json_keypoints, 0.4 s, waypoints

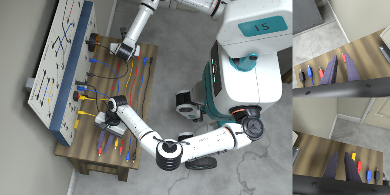R 488 -249 58, -3 -56 -83, -100 7 -1, 20. L 583 245 51, 25 49 -83, 90 -44 2, 23. Camera 503 537 1464, -7 -35 -93, -100 1 7
{"right": {"points": [491.9, -182.0, 156.9, 507.9, -250.9, 57.9, 468.3, -248.1, 57.6]}, "left": {"points": [552.2, 186.1, 151.3, 601.9, 235.6, 51.6, 563.4, 254.3, 50.9]}}

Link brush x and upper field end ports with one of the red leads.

{"right": {"points": [523.9, -157.7, 138.5, 532.1, -227.2, 39.0, 492.9, -220.4, 39.1]}, "left": {"points": [573.9, 180.5, 137.5, 615.7, 237.3, 38.0, 575.1, 250.9, 38.0]}}
